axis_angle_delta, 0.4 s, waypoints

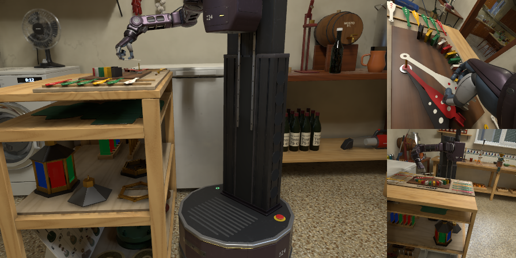R 227 -501 909, 0 17 -99, 100 5 1, 12, tips 14 21 91, 15 54 93, 5 36 58, -8 34 52, -18 33 47. Base. Camera 879 758 944, -62 -74 -27, -76 65 -2

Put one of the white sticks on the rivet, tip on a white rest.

position: 0.1 0.1 -0.6; rotation: 0.31 0.23 -0.92 1.8; gripper: 0.8; thumb: 0.0 0.1 -0.1; index: 0.0 -0.4 -0.1; middle: 0.0 0.0 0.1; ring: 0.0 0.0 0.0; little: 0.1 0.0 0.1
base: 0.0 0.0 0.0
